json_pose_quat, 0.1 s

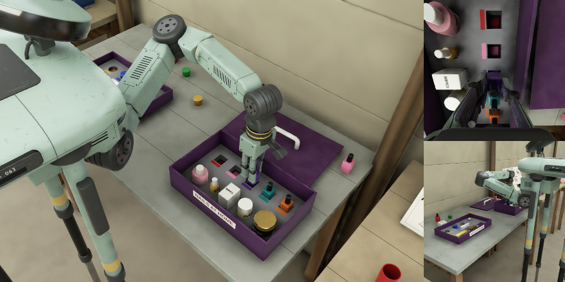R 519 -246 75, 0 0 -100, 100 5 0, 27. Base. Camera -52 -684 914, 48 51 -71, 74 -68 1
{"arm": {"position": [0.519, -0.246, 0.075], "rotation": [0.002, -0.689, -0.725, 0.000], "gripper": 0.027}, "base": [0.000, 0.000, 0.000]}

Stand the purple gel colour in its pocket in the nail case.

{"arm": {"position": [0.519, -0.246, 0.073], "gripper": 0.022}}
